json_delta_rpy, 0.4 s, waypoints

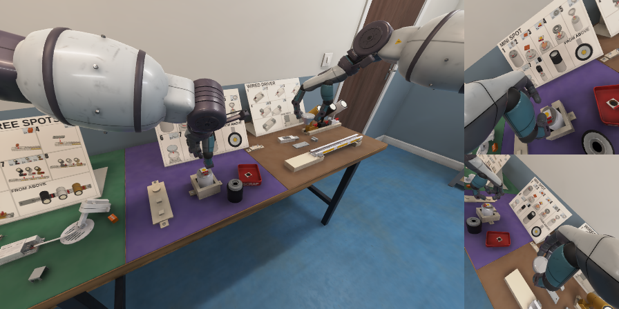R 800 -403 1035, 0 0 -100, 72 70 -1, 41, tips 22 27 153, 33 88 154, 9 88 154. L 727 -2 926, 0 0 -100, -93 -37 0, 15, tips 24 -33 133, 26 -83 136, 9 -54 92. Base. Camera 261 -16 1260, 82 -15 -56, -18 -98 0

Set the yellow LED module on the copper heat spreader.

{"right": {"position": {"x": 0.2, "y": 0.0, "z": -0.1}, "grip": 0.22, "thumb": {"thumb_x": 0.2, "thumb_y": 10.2, "thumb_z": -1.9}, "index": {"index_x": -0.7, "index_y": -5.3, "index_z": -1.0}, "middle": {"middle_x": 0.0, "middle_y": -4.9, "middle_z": -1.2}}, "left": {"position": {"x": 0.1, "y": 0.3, "z": 1.5}, "rotation": {"roll": 0.0, "pitch": 0.1, "yaw": 0.0}, "thumb": {"thumb_x": 0.1, "thumb_y": 0.7, "thumb_z": 0.1}, "index": {"index_x": -0.1, "index_y": 0.2, "index_z": -0.1}, "middle": {"middle_x": 0.0, "middle_y": -0.1, "middle_z": -0.4}}, "base": {"forward": 0.0, "left": -0.1, "turn_left": 0.0}}
